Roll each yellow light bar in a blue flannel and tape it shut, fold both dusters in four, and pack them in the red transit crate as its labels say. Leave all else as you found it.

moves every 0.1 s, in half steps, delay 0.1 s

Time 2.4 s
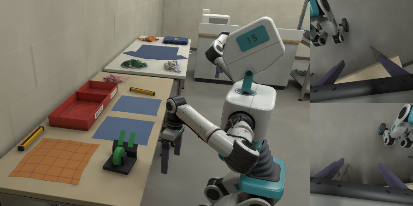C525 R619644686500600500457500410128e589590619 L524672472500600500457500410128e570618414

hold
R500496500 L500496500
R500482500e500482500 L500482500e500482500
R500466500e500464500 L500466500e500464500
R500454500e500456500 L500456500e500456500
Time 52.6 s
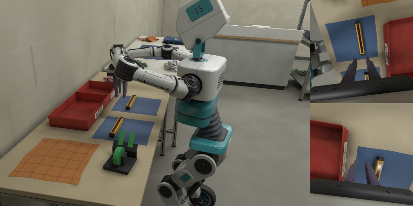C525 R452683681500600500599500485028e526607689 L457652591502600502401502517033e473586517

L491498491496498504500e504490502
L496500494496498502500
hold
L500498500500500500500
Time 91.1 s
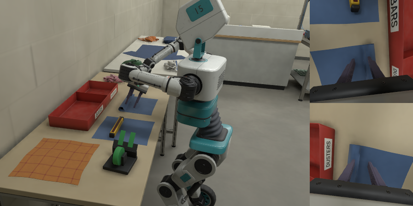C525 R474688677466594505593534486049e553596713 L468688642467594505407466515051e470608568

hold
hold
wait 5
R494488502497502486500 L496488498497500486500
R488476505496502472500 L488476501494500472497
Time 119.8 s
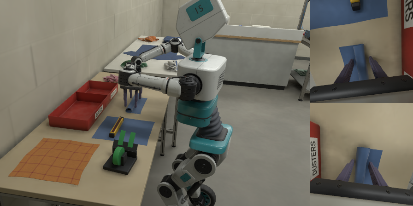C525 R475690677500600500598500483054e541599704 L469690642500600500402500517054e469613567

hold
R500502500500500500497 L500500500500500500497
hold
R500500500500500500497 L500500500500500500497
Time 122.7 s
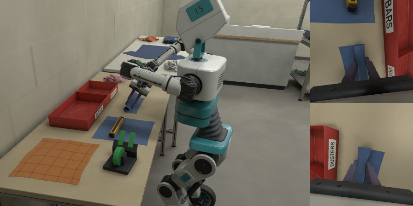C525 R471689677450586508585551486031e558600716 L465689643449586509415449514032e473604573

R492498502506500528505 L494498500504500526505
R494498500503498518500 L496498500503500516500
L498500500500500506500
L500500500
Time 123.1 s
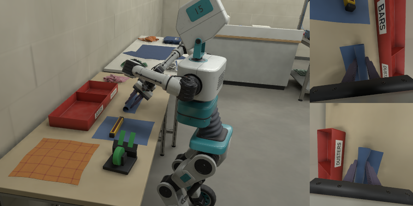C525 R470689677436576510576564488031e560604718 L464689643436577510424436512036e475604577

hold
hold
hold
hold
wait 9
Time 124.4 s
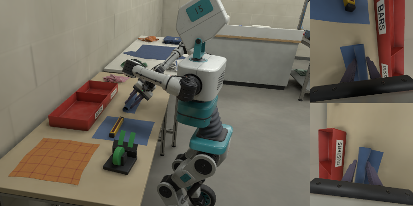C525 R470689677436576510576564488036e560604718 L464689643436577510424436512037e475604577

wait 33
R502500500500500498503 L500500500500500498503
R508498500497500488500 L506500498499500488500
R514498499497500478507 L514498497497500478506
R516496497496500472500 L516494497494500472500
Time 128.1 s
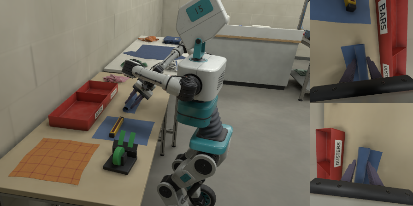C525 R471688677443582509581558487043e559600717 L466688642443582509419443513043e473604574

R518494497496502468504 L518494497494500468504
R518492497496500468500 L518494497496500468500
R520494497494500468504 L520494497496500468504
R522496497494500468500 L522494499496500468500
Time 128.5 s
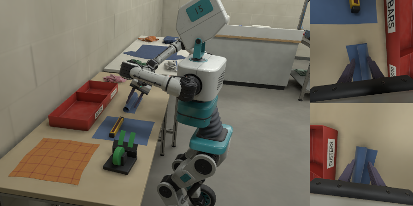C525 R475687677464593506592536485051e555594714 L470687642465593506408464515051e471605569

R522496495494500468503 L520496499496500470503
R522498495496500470500 L520498497494500472500e495508490
R520500495496500474500 L520500495494500474500e498506496
R512500497497500484500 L512498499497500484500
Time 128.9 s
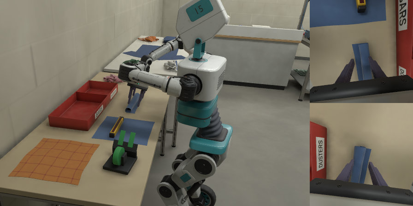C525 R480686676485599502598515485054e550594710 L475686641486599502402486516054e470607567

L504500500
hold
hold
R496492502 L494492500
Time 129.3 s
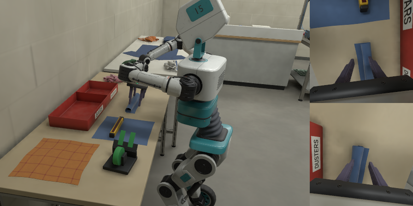C525 R480686676488599502598512485054e550594710 L475686641488599502402488516054e470607567

R492484502500500496500 L488486501500500498500
R484486503500502492500 L482486503500500492500
R478494503497502488500 L478494503499502486503
R478502503497502486500e464506474 L476502503497502486500
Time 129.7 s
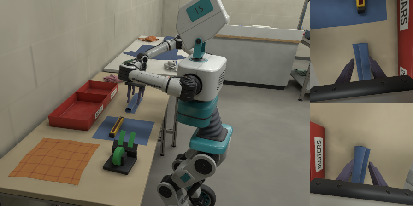C525 R478684676492600501598508484054e548594709 L472684642492600501402492516054e470607567

R482508501499502488500 L480508503497502488500
R490514501500500492500 L490514503
R496522500 L496520500500500498500
R498526502 L498526500
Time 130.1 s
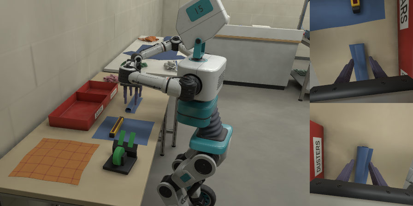C525 R475687676500600500599500483054e541597704 L469687642500600500402500517057e470611567

R500524500 L500524500
R500514500 L500514500
R500504500
hold
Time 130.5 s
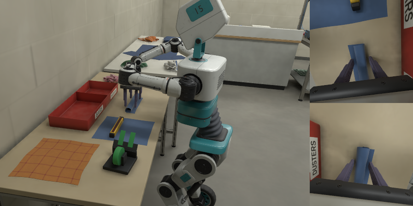C525 R475690677500600500599500483054e540598704 L469690642500600500402500517057e470613568

R500500500500500500497 L500500500500500500497
hold
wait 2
L500500500500500500497
hold
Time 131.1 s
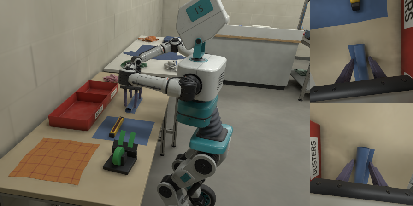C525 R475690677500600500599500483054e540598704 L469690642500600500402500517050e470613568

R500500500500500500497 L500500500500500500497
hold
R500500500500500500497 L500500500500500500497
hold
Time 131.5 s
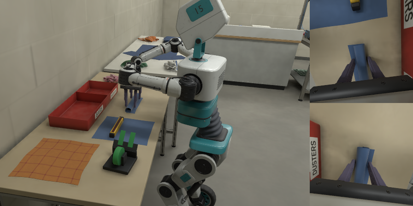C525 R475690677500600500599500483045e540598704 L469690642500600500402500517044e470613568

R500500500500500500497 L500500500500500500497
hold
R500500500500500500497 L500500500500500500497
hold
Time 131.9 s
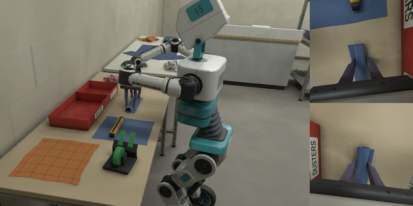C525 R475690677500600500599500483039e540598704 L469690642500600500402500517038e470613568

R500500500500500500497 L500500500500500500497
hold
R500500500500500500497 L500500500500500500497
hold
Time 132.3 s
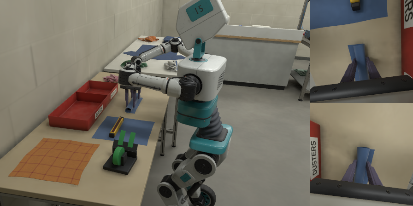C525 R475690677500600500599500483033e540598704 L469690642500600500402500517033e470613568

R500500500500500500497 L500500500500500500497
hold
R500500500500500500497 L500502500500500500497
hold
R500500500500500502500 L500500500500500502500
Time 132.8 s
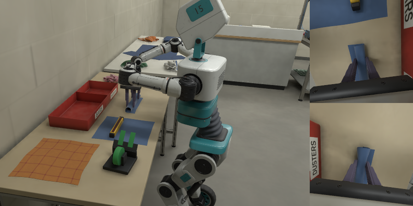C525 R475690677500600500599500483031e540598704 L469690642500600500401500517032e470613568

R496500502503500514500 L498500500503500512500
R494498502505500524500 L494498500503500524500
R492496502506500530500e533482522 L492498500504498530500
R490498503504500530500e533482520 L492498502506498530500
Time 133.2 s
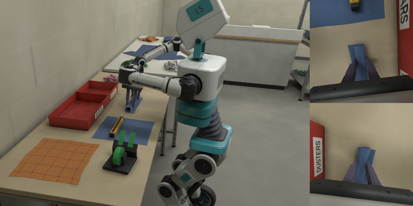C525 R474690677484599503597516484031e546596708 L468690642485599502403484516032e470610567

R492496502504500530500 L494496500506500530500e504476506
R492496502504500530500 L494496500504500530500
R492498502504500530500e529510522 L494498500504500530500
R492498502506500530500e530526526 L494498500504500528500
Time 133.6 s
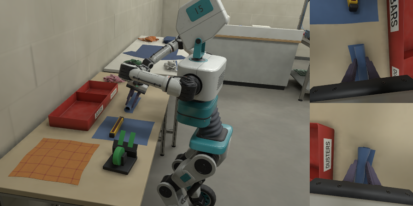C525 R472689677462592506591538485031e553595712 L466689643462592506409462515032e471606569

R492498500506500530500 L494498500504498528500
R492498502506500530500 L492498500504498530500
R494498502506500530500 L494498500504500530500
R494498502504500528505 L494498500504500528505
